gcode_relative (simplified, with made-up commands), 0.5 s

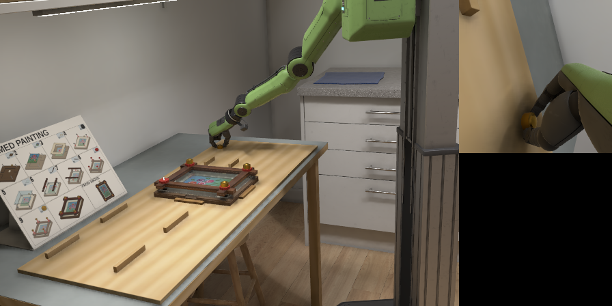R 530 -521 27, 0 -52 -85, 100 -1 0, 8, tips 15 30 124, 16 63 125, 6 43 71, -10 40 63. Base. Camera 442 1563 648, 2 -95 -30, -100 0 -7

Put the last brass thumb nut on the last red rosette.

G91 G1 X-10.8 Y-8.5 Z29.1 A0.1 B0.0 C-3.0 S0.0
M100 (middle) 0.1 0.1 -4.2
M100 (ring) 0.0 0.5 -3.1
